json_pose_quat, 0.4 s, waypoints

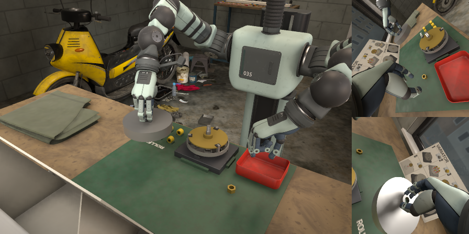R 629 -115 156, 0 -1 -100, 91 42 0, 19, tips 13 22 104, 20 52 105, 4 55 105, -9 36 47. L 578 182 128, 0 0 -100, -43 90 0, 17, tips 13 -19 104, 13 -60 106, 6 -36 62, -9 -34 55. Base. Camera 1122 312 519, -72 -49 -49, -57 82 1
{"right": {"position": [0.629, -0.115, 0.156], "rotation": [0.003, 0.536, 0.844, -0.004], "gripper": 0.019, "thumb": [0.013, 0.022, 0.104], "index": [0.020, 0.052, 0.105], "middle": [0.004, 0.055, 0.105], "ring": [-0.009, 0.036, 0.047]}, "left": {"position": [0.578, 0.182, 0.128], "rotation": [0.001, -0.219, 0.976, 0.000], "gripper": 0.017, "thumb": [0.013, -0.019, 0.104], "index": [0.013, -0.060, 0.106], "middle": [0.006, -0.036, 0.062], "ring": [-0.009, -0.034, 0.055]}, "base": [0.000, 0.000, 0.000]}

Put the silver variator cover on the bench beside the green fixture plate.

{"right": {"position": [0.670, -0.154, 0.098], "gripper": 0.004, "thumb": [0.015, 0.049, 0.094], "index": [0.018, 0.039, 0.100], "middle": [0.005, 0.040, 0.098]}}
